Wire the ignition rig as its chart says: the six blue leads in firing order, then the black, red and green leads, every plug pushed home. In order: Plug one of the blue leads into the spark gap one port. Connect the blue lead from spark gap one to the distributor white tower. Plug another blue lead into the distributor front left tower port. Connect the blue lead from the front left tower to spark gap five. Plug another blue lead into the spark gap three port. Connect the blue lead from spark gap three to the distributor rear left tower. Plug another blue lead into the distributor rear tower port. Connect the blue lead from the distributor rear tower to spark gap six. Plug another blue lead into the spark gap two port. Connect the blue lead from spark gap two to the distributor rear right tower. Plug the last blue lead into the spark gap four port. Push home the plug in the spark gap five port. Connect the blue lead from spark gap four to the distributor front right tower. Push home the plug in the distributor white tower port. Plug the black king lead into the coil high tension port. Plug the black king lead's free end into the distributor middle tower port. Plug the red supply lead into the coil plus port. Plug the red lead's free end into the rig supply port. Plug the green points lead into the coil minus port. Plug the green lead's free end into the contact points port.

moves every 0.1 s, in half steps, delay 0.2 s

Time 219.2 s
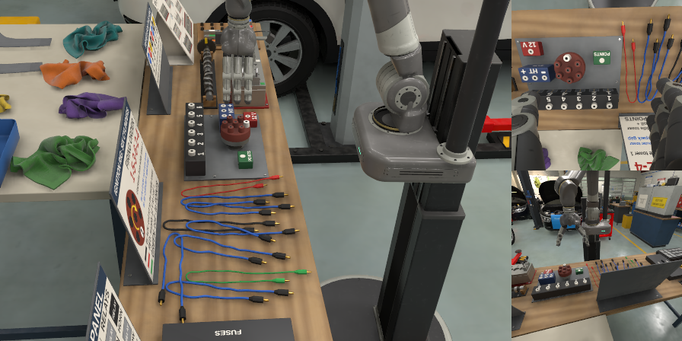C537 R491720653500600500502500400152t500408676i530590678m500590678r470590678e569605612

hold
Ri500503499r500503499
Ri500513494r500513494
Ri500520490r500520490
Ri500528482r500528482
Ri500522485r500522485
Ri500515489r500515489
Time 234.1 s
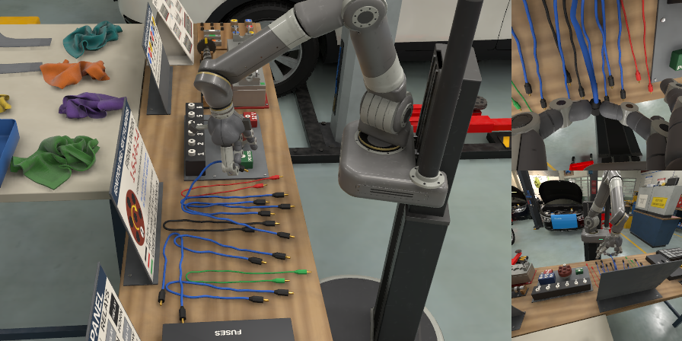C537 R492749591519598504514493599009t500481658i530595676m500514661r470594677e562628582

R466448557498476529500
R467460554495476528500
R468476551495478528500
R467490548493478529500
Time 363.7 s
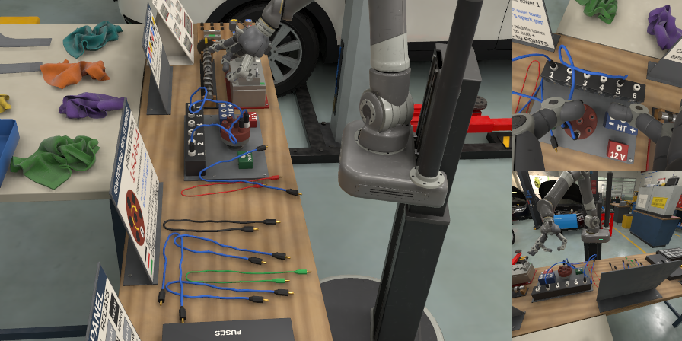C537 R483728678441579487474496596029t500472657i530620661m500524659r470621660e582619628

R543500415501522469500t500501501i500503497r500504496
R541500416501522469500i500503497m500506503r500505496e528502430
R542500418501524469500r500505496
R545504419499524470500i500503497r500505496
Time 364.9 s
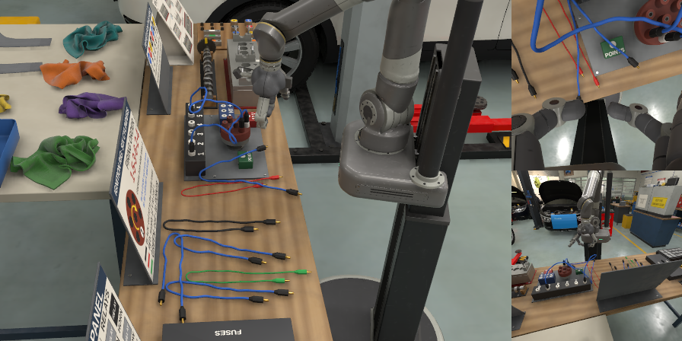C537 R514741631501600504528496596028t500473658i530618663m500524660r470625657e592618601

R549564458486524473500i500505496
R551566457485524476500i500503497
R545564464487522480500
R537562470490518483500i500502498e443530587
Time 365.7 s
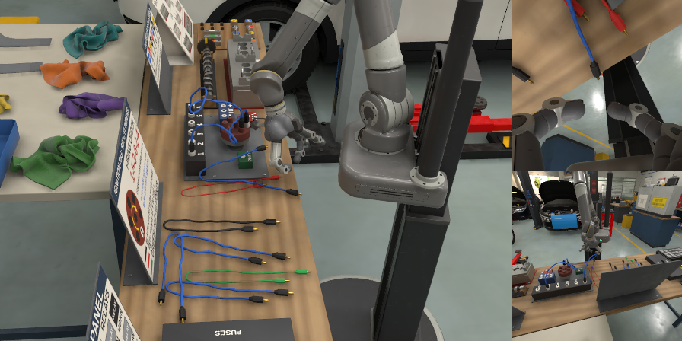C537 R534769615533593482556496582028t500473658i530624657m500524660r470625657e568625638

hold
hold
hold
hold
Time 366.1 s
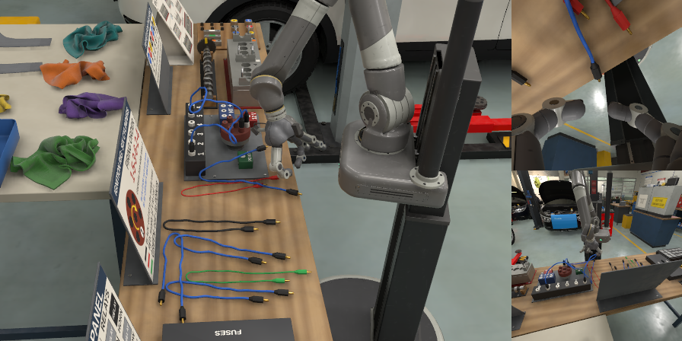C537 R535772614533592481557496582028t500473658i530625657m500524660r470625657e566626640

R498508501496500495500
R498518501491500491500
R496530502487500482500
R495540502483502477500
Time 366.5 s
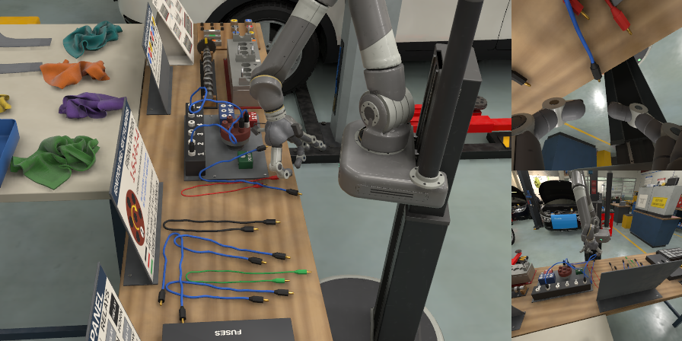C537 R535772614534592480557497582028t500473658i530625657m500524660r470625657e565627642

R495546502481502473500
R497548503482500475500
R498546501485500481500e441578555
R500542500490500487500e457564541
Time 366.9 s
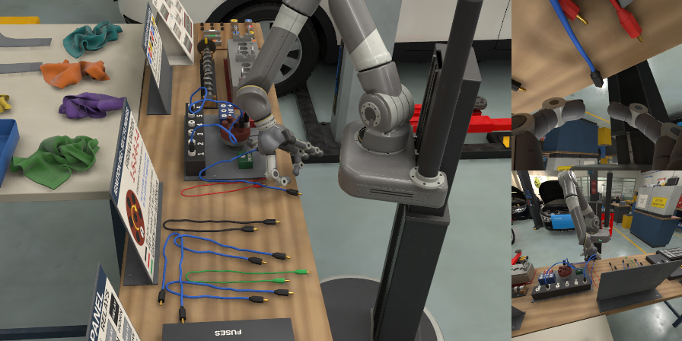C537 R534780614549582469557497582028t500473658i530625657m500524660r470625657e550640657

R500536500e470542522
R500528500499500498500
R500516500
R498510501
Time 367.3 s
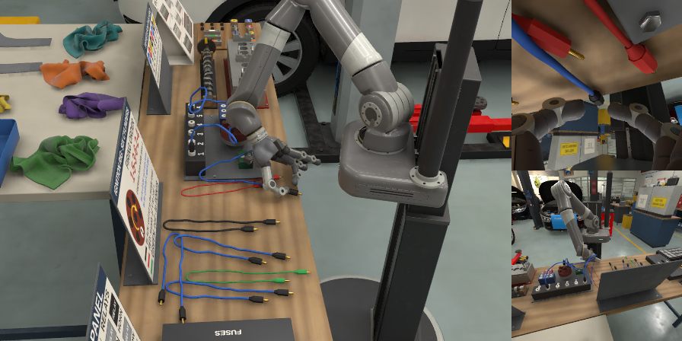C537 R534789614557573463557498582028t500473658i530625657m500524660r470625657e539655666

hold
R500500500
hold
hold
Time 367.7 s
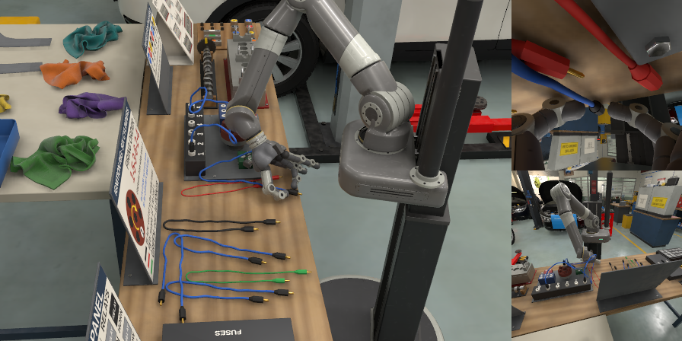C537 R534792614558572462557498582028t500473658i530625657m500524660r470625657e537657667

Rt500505500m500496500
Rm500495500
Rt500505500m500495500
Rt500504500m500495500
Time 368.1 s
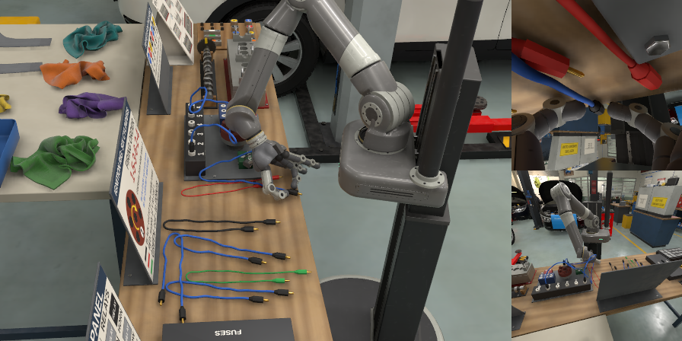C537 R534792614558573462557497582025t500475658i530625657m500523660r470625657e538657666

Rt500503500m500495500
Rt500503500m500495500
Rt500504500m500495500
Rt500499499m500499499
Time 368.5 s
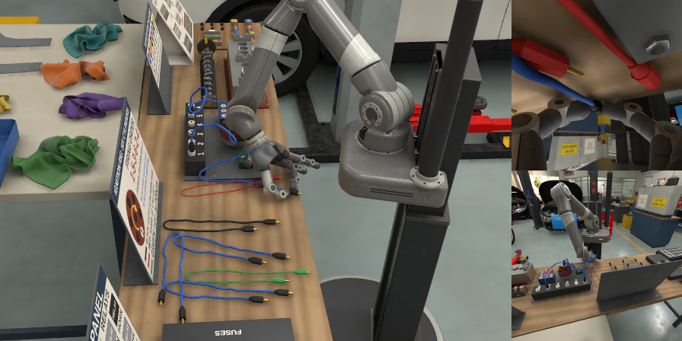C537 R534792614558573462557497582014t500479658i530625657m500517660r470625657e538657666

Rt500505496i500496503m500490494r500497503
Rt500510493i500493506m500482488r500493506
Rt500515491i500493506m500477485
R500496500i500492506r500492506
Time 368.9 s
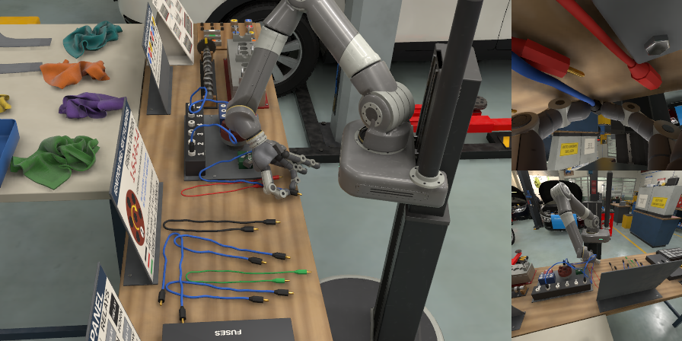C537 R534792614558573463557497582010t500480657i530623659m500514659r470624658e538657666

R502490499t500515492i500492506m500477486r500492506
R502484499i500492506r500492506
R500478500i500492505m500476485r500492505
R500476500i500492505r500492505
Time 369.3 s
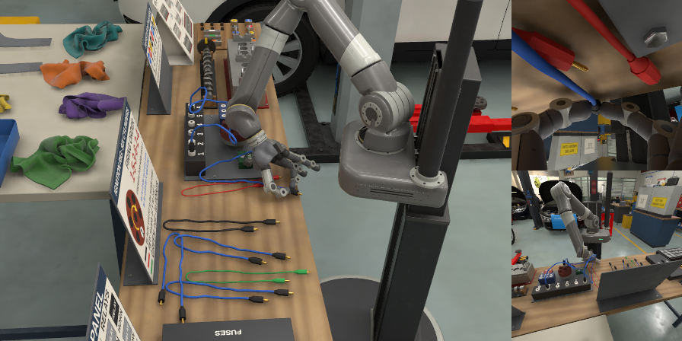C537 R534790614558573463557497582009t500482657i530613666m500514660r470614666e538656666

R502480499i500492505r500492505
R502488499i500492505r500492505
Ri500492504r500493504
hold
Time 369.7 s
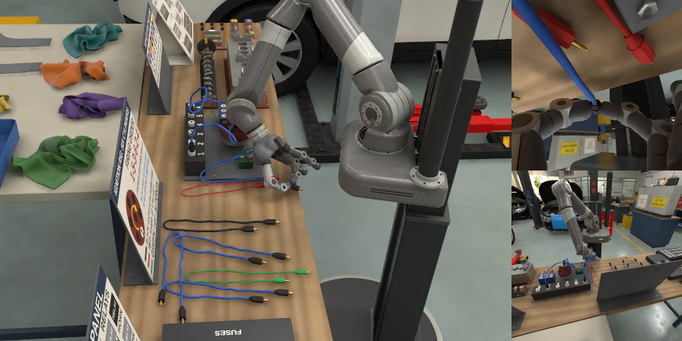C537 R534786614557573463557498582009t500482657i530604672m500514660r470605672e541652664

hold
R496490500i500496501m500475483r500498501
R491478500
R488460492502496504500e520472482
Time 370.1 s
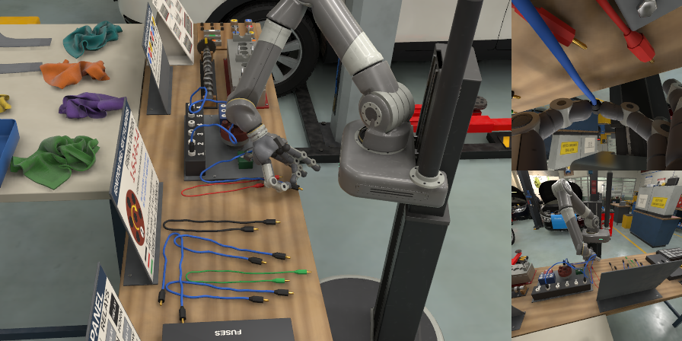C537 R534785614558573462557497582009t500482657i530597675m500514660r470599675e541652664

R488442479502492505500e527458468
R496430456506486508500e533442446
R504426435508480512500
R512426424507478515500
